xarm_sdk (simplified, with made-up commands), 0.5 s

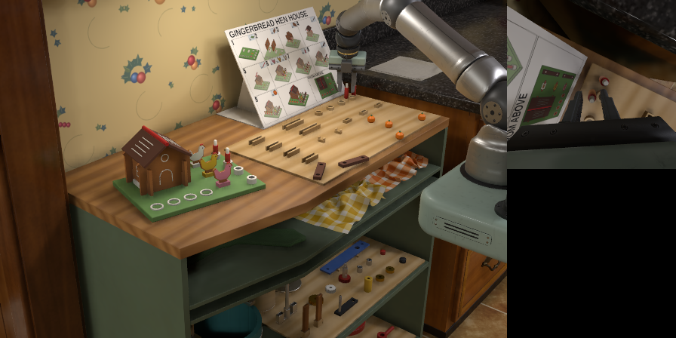R 682 -335 44, 10 -18 -98, -87 -50 0, 30. Base. Camera -483 1436 748, 60 -68 -43, -75 -66 -1
arm.set_servo_cartesian([682.1, -334.9, 44.1, 179.9, -12.1, -60.0])
arm.set_gripper_position(229)
base.move(0.0, 0.0, 0.0)

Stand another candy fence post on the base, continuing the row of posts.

arm.set_servo_cartesian([681.4, -334.5, 38.8, 180.0, -12.1, -60.0])
base.move(0.0, 0.2, 0.0)
